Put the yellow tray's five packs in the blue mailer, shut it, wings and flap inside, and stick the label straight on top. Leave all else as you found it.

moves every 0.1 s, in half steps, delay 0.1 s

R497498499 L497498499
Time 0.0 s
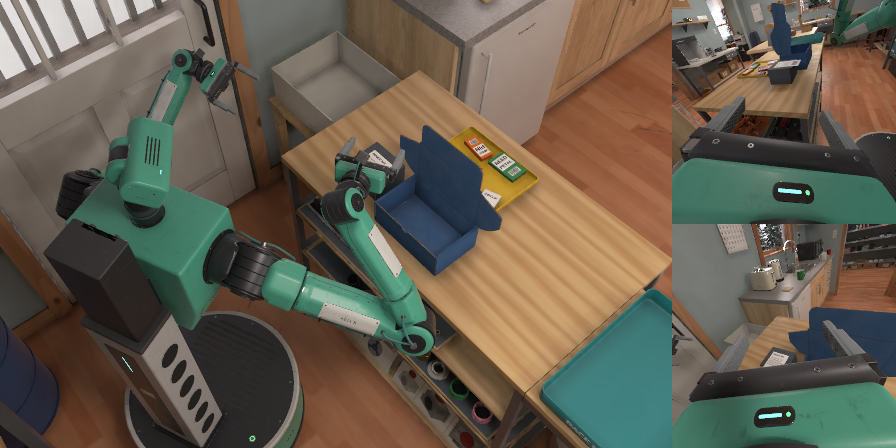C554 R511799521537517591593499463110e529866436 L420852620584516448446536424110e329898590

hold
L497500502502498499500
L495500508502494499500
R496498498 L495502515502490499500
L494502520503486498500e482504498
L491504527507482496500e473504496
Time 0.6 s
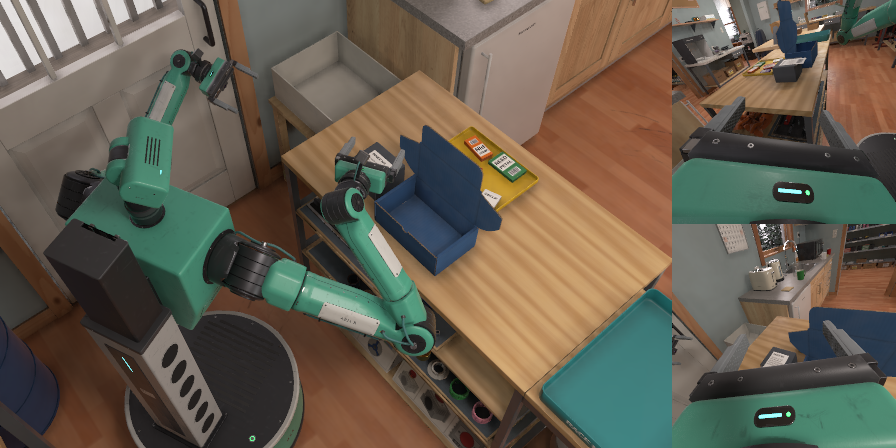C554 R511799521537517591593499463110e529866436 L419852623588516454452538421110e326899590

L489506534507478496500e470506494
L484504541508474495500e467506493
L480504546510470493500e463506491
L476504551513468494500e457506490
L469502556517464494500e455506489
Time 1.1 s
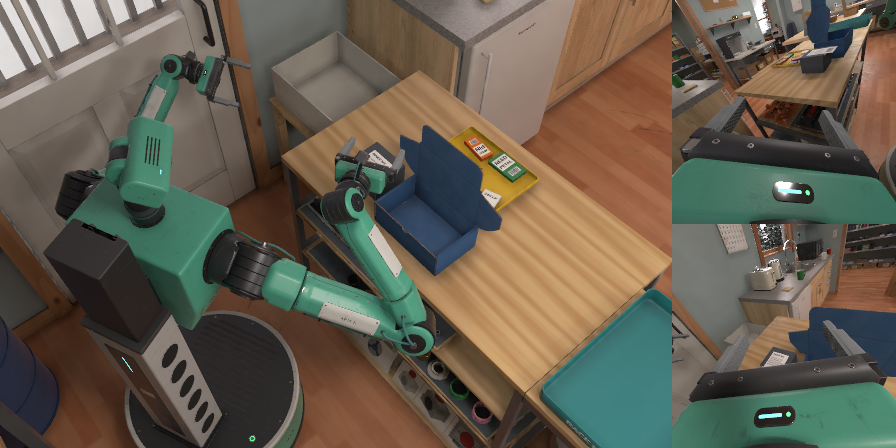C554 R511799521537517591593499463110e529866436 L415854637598514483478549416110e316901588

L463498560521462491500e451506487
L455494563523460492500e447502484
L448490563528458491500e442500485
L442482562533458493500e440498484
L437472558536458493500e441494483
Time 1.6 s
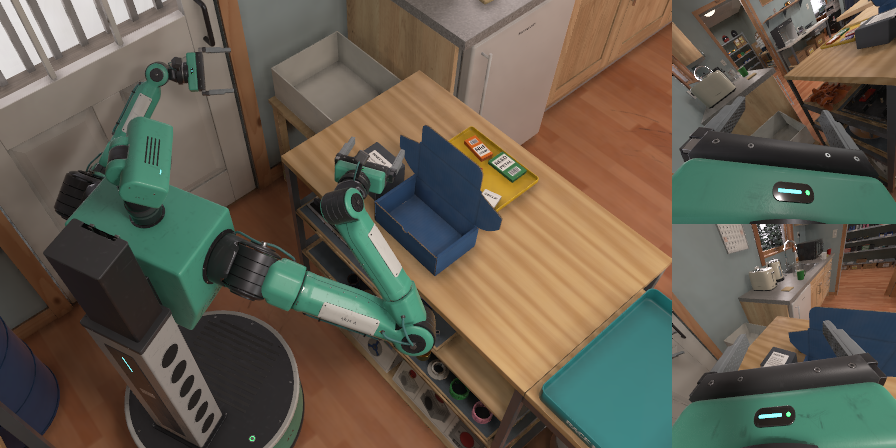C554 R511799521537517591593499463110e529866436 L401851654597506524513571431110e300901584

L436460551543458493500e442490485
L437448543552458495500e445486488
L447432532557458496500e452480496
L464418518565462498500e464474504
L488410503569468500500e484472515
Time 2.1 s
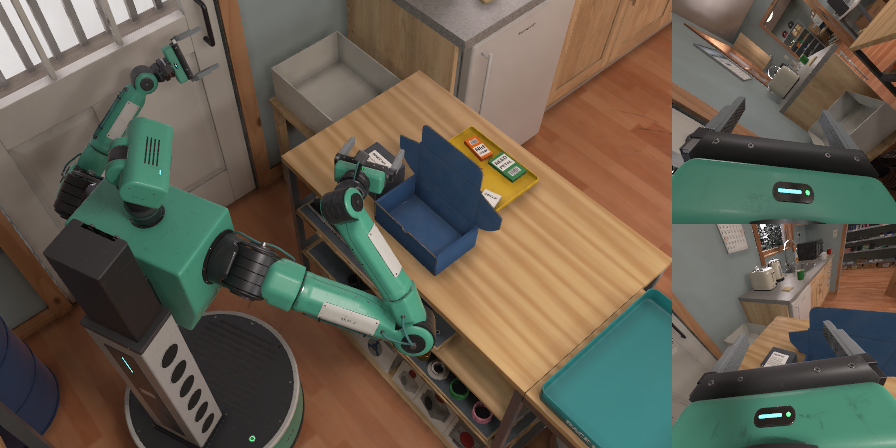C554 R511799521537517591593499463110e529866436 L388834664581480555532594487110e286896582

L510406486569476503500e499470524
L529410471565482505500e511470531
L542412458565486505500e517468537
L552416445566492507500e523466540
L560422430569494507500e523462540
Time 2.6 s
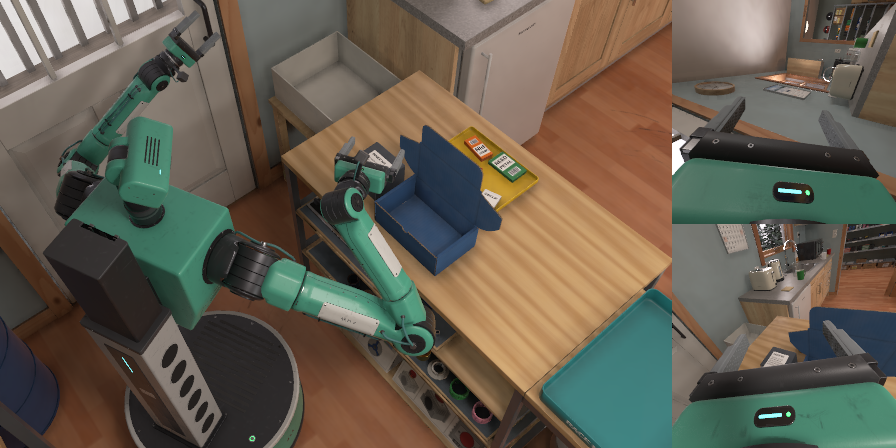C554 R511799521537517591593499463110e529866436 L398812655576453545526586545110e289888590

L564430418570496509500
L570436399578500514500
L569454393578504514500
L566474392576506515500e520450535
L567492390575506520500e519448533
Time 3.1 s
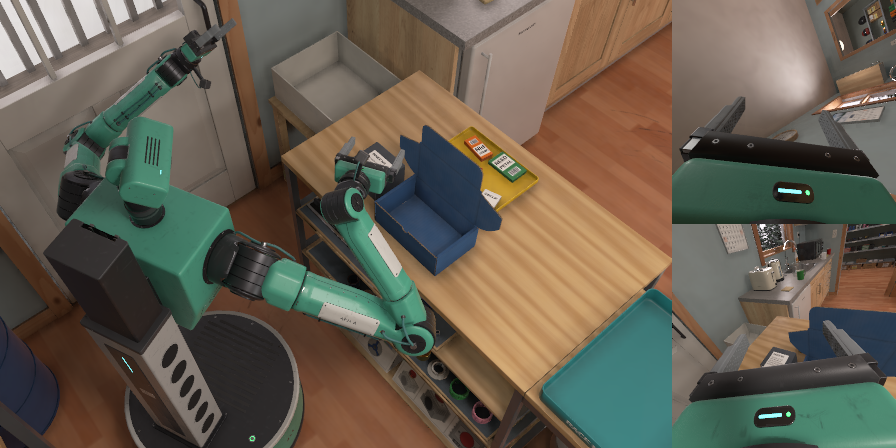C554 R511799521537517591593499463110e529866436 L416798629582443506520539590110e296876600

L566512392575506523500e518446531
L560530399576508525500e516444528
L553546406575510527500e516444525
L547562414575510530500e515444523
L537578425577510534500e510438522
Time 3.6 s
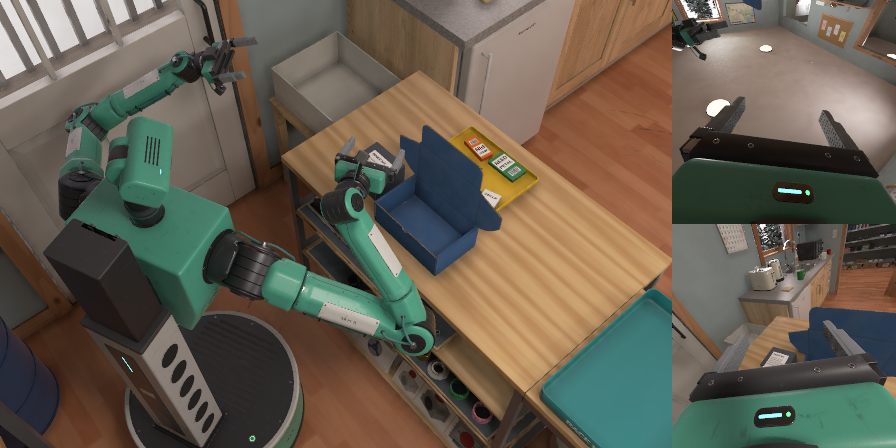C554 R511799521537517591593499463110e529866436 L434810600592480465528469591110e300861608

L524590434579510537500e503432519
L506600443579512541500e498430516
L482608454580514546500e498428511
L459612470582514549500e487426506
L436606487580512553500e482426502
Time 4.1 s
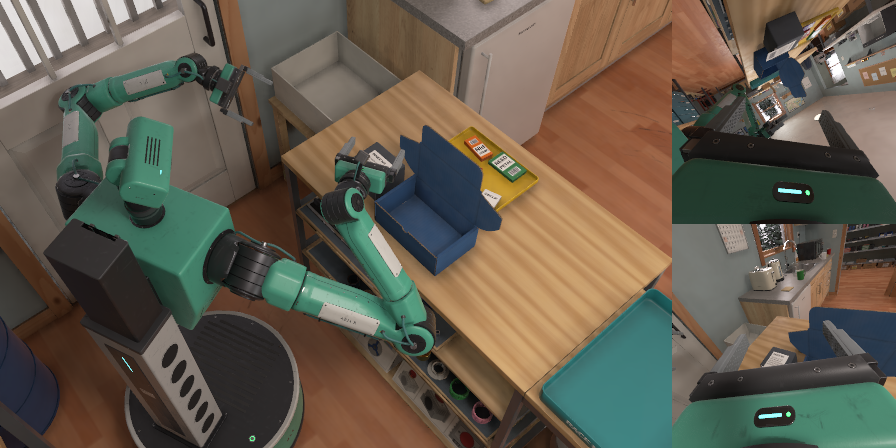C554 R511799521537517591593499463110e529866436 L431840588580548464559433545110e299842611

L418594503575510553500e475430498
L407580518570508552500e474432493
L400562529566506550500e472434490
L396546539561502546500e470444486
L397528543554498543500e471452485
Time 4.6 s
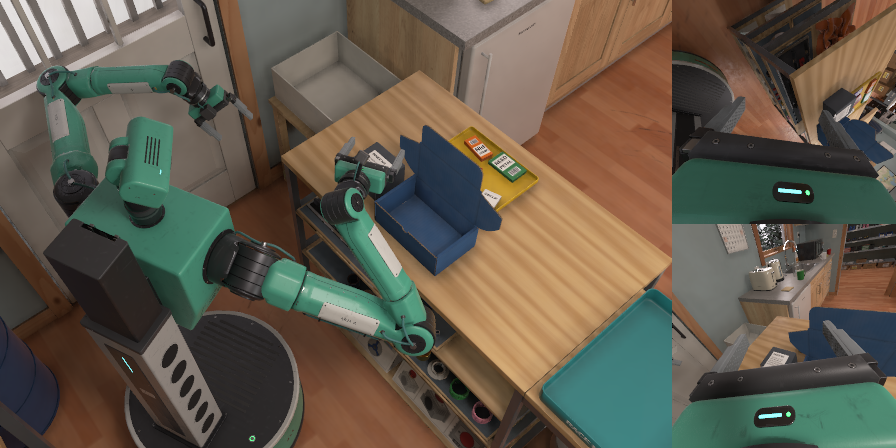C554 R511799521537517591593499463110e529866436 L405858595546589506589454503110e290825608

L402514544552496540500e474456486
L409502543547494536500e476458485
L413492538542492532500e480466484
L419484534537492528500e480472484
L429482527535492525500e482474488
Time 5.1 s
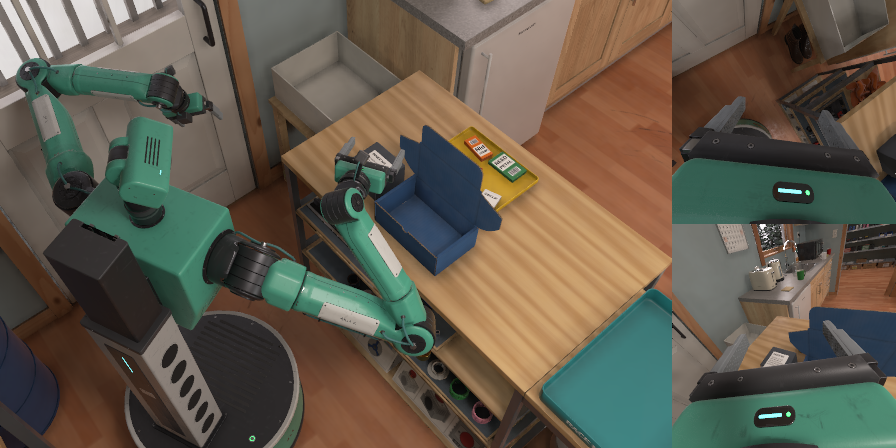C554 R511799521537517591593499463110e529866436 L383858606519589543598481496110e282815603

L439480523530492521500e485478488
L447478518525492517500e486484490
L455480512521494515500e487486492
L463482510517494511500e490488492
L471484507513494508500e492492495
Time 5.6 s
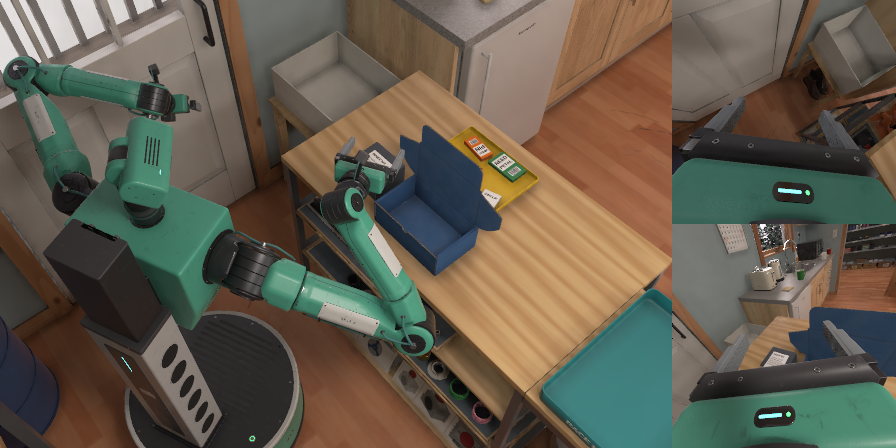C554 R511799521537517591593499463110e529866436 L369852611502578563600497500110e278810600

L479490504510496505500e495494496
L487494502507498503500
hold
hold
hold
hold
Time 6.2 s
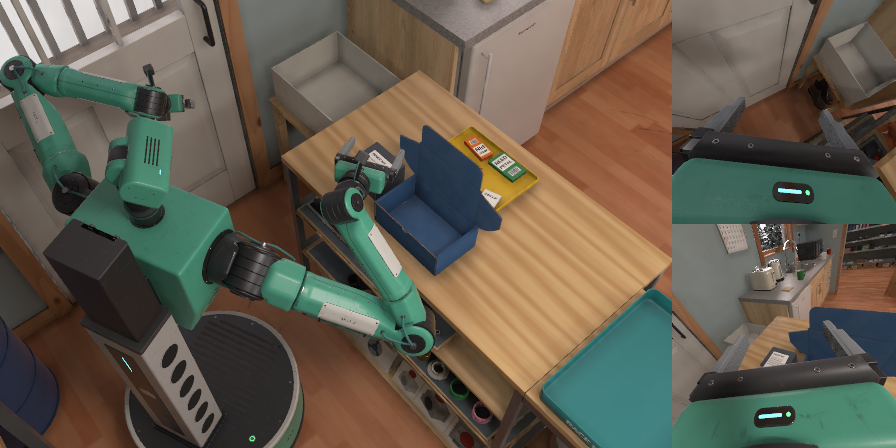C554 R511799521537517591593499463110e529866436 L366851611499574567600500502110e277809599

hold
L498498497
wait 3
B501498495
B503495487
B505492477
B506489467
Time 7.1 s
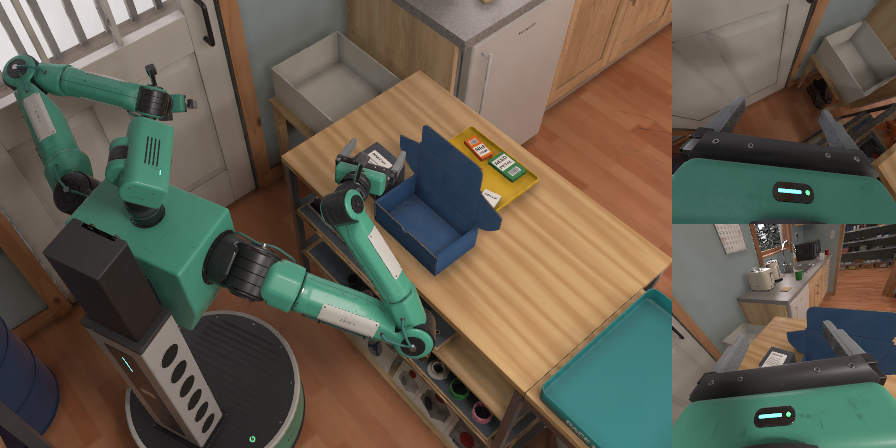C554 R513799518539517590592499460110e530866430 L371851612501574567600500499110e284809603

B508485457
B509482449
B510479442
B512477435
B513475430
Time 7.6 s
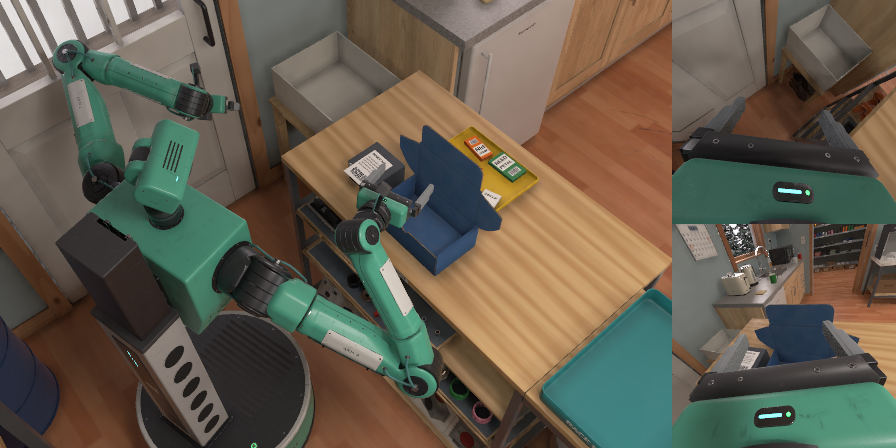C554 R531799490556517581583499444110e530866399 L408851609513574565598500480110e325809618

B513474426
B513472423
B514472422
B514472422
B513473423
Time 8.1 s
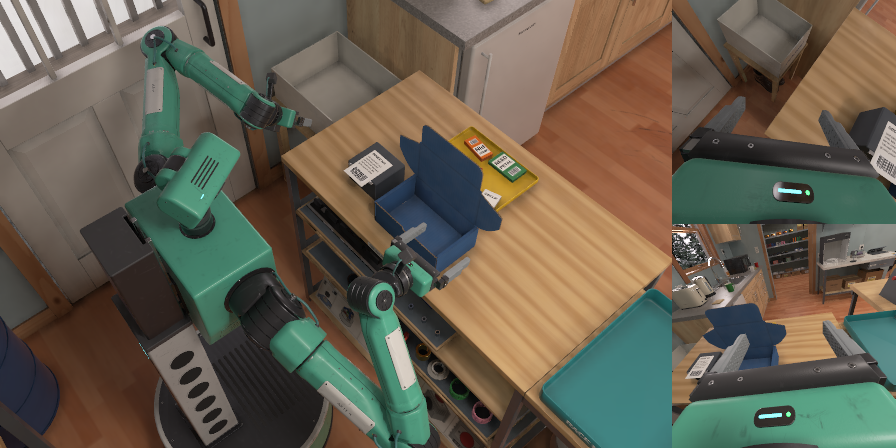C554 R546799442577517562563499422110e519866355 L463851592532574559588500453110e387809624

B513474426
B512475430
B511477435
B511480442
B510482450
